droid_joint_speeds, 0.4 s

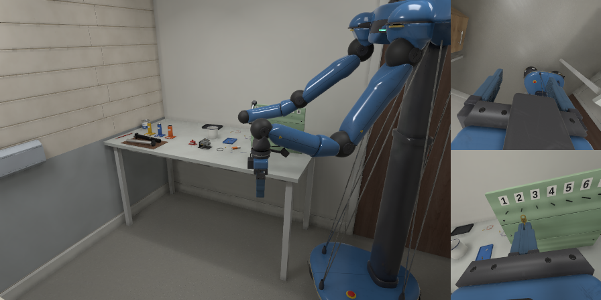R joints 10 42 35 -74 -99 -74, 556 -516 246, -37 -90 -22, -92 38 0, 2. L joints 15 25 86 0 -111 -15, 561 349 202, 0 0 -100, 0 -100 0, 94. Torso joints 771. Base. Camera 589 1313 716, 9 -93 -36, -100 -9 -2

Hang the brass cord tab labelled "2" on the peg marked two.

[0.09, 0.04, -0.12, -0.01, 0.10, 0.06, 1.00, 0.00, 0.00, 0.00, 0.00, 0.00, 0.00, 0.00, 0.000, 0.000, 0.000, 0.000]
